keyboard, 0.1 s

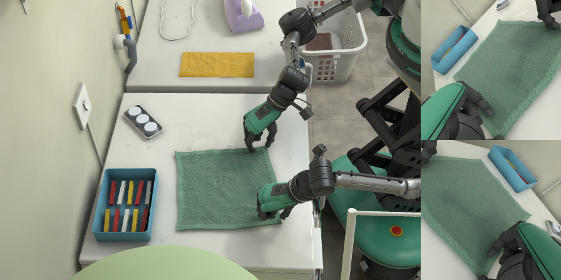R 62 1146 999, 0 100 0, -92 0 -39, 17, tips 15 24 124, 15 69 125, 6 44 74, -10 40 66, -22 39 59. L 82 1140 773, 0 100 0, 96 0 -29, 17, tips 15 -24 124, 15 -70 126, 6 -43 74, -10 -40 66, -21 -39 60. Camera 1166, -5 74 67, 100 7 0

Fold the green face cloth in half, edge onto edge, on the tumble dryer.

R> f1 x1 L> f1 x1
